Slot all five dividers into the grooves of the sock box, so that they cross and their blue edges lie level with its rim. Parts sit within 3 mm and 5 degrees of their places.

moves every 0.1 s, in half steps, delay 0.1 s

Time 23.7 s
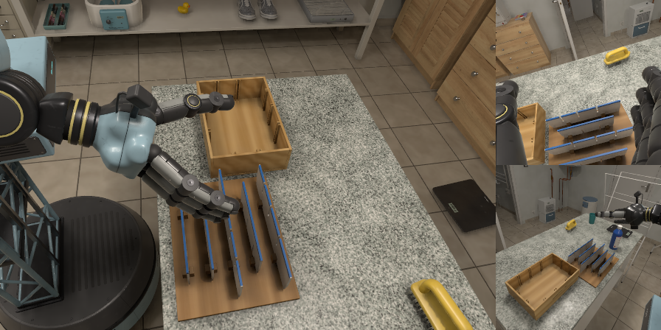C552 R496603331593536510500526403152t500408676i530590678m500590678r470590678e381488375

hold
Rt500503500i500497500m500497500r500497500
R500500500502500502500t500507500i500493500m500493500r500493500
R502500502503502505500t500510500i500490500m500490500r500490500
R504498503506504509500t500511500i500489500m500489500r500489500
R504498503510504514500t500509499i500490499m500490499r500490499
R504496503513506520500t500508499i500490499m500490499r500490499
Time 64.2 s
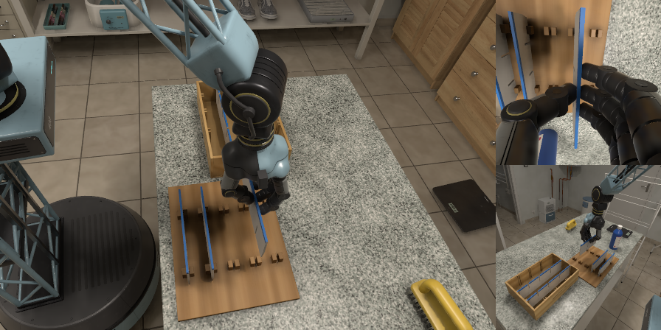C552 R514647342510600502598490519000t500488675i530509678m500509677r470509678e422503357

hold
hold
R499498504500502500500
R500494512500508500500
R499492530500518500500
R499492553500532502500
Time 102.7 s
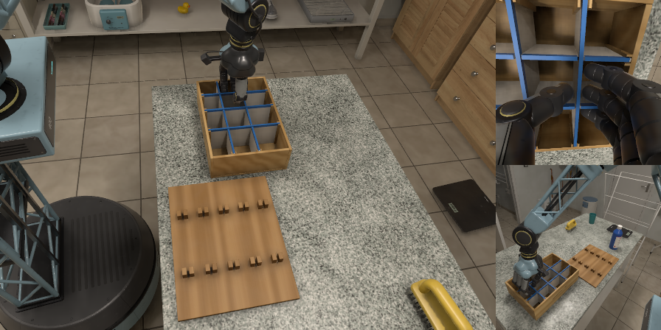C552 R504670446498599510480489597011t500481675i530516677m500516678r470516678e450518381

R500498500
R500494500
R500486500t500499500
R500474500
R500458500t500499501i500501501
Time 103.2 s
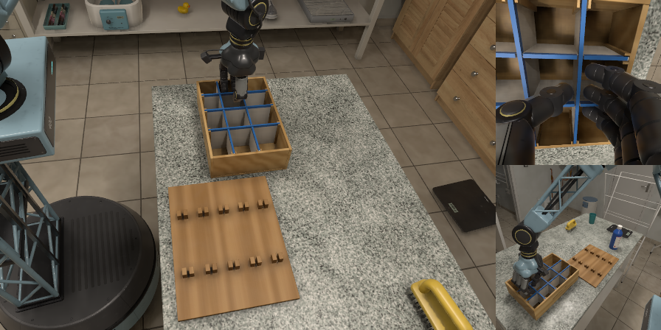C552 R504668446498599510480489597012t500481675i530517677m500517678r470517678e450517381

R498442500
R496428497502500498500
R493420495507500497500t500497500i500503500m500504500r500504500
R485416491514500492500t500493500i500507500m500508500r500507500
R478418488520500489500t500490500i500510500m500511500r500510500e411448464
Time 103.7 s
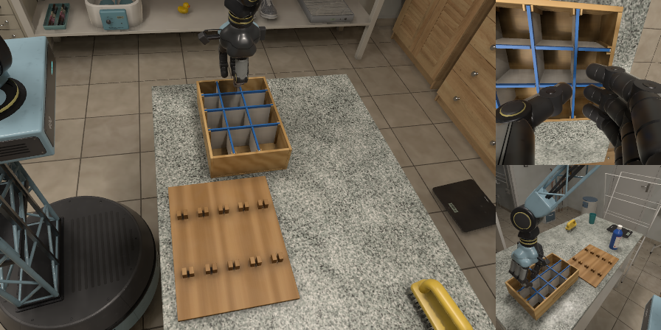C552 R503652445500599513479487597016t500479676i530519678m500518678r470519678e440510378

R474428487525502486500t500489500i500511500m500511500r500511500e404448471
R474438487525502486500e407454476
R476448488525502486500e415464477
R480458488522500488500e429474477
R482468489520500489500e443482478
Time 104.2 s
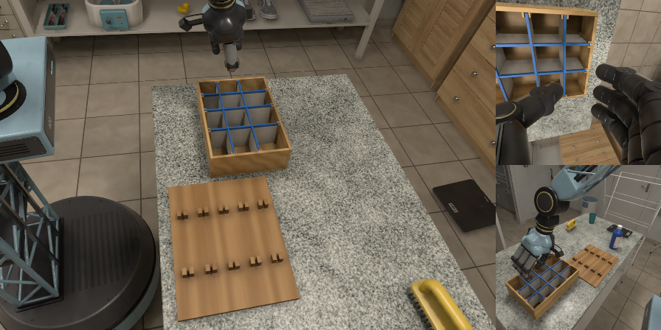C552 R497636443513594532478471593039t500468676i530530678m500530678r470531678e417498371

R481474491518500491500e451486477
R481474491518500491500e454488476
R481480491518500489500e461492469
R483486491518500489500e468498460
R481490491516500491500
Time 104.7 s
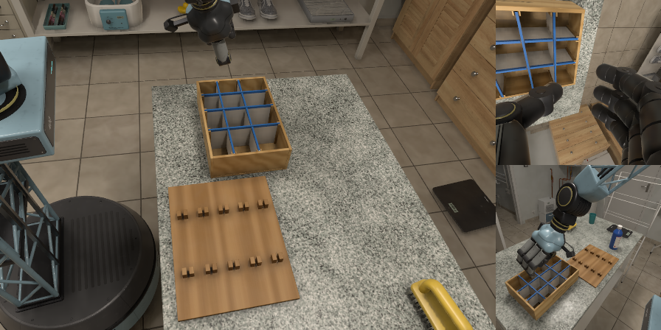C552 R492629441521587545475460588040t500467676i530531678m500531678r470531678e404494366

R481490491516502491500
R481494491518502489500e490520417
R482498489518500489500
R487500492514500492500
hold
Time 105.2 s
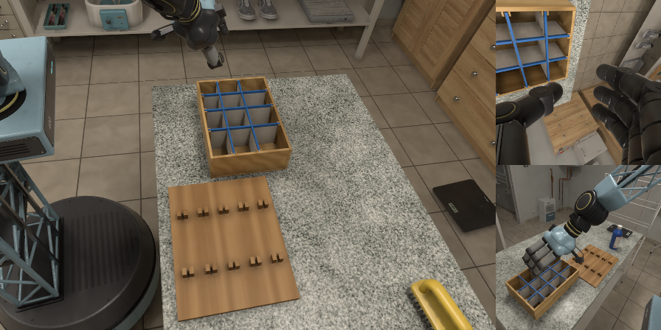C552 R488628439529577557472451582040t500467676i530531678m500531678r470531678e399497350

R498500502502500498500
hold
R498500498502500500500
hold
hold
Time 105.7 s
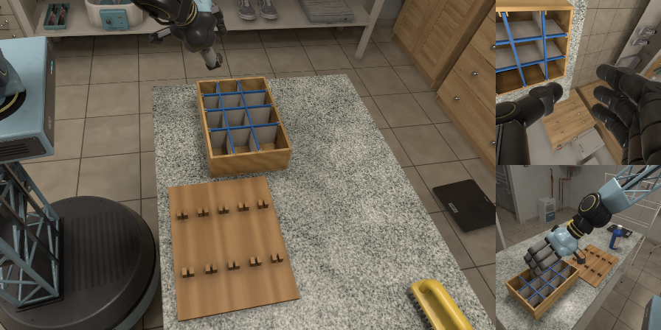C552 R488628438530576558471449581040t500467676i530531678m500531678r470531678e400499344

hold
hold
hold
hold
hold
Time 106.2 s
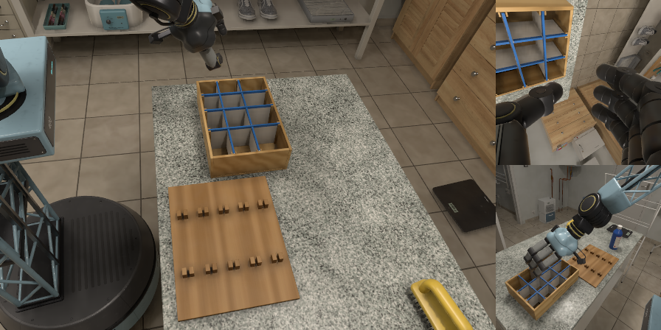C552 R488628438530576558471449581040t500467676i530531678m500531678r470531678e400499343

hold
hold
hold
hold
hold
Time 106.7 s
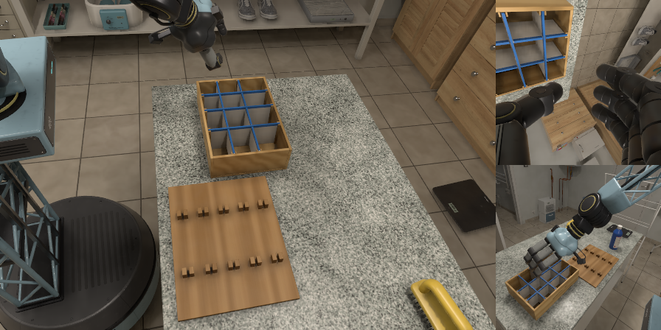C552 R488628438530576558471449581040t500467676i530531678m500531678r470531678e400499343

done
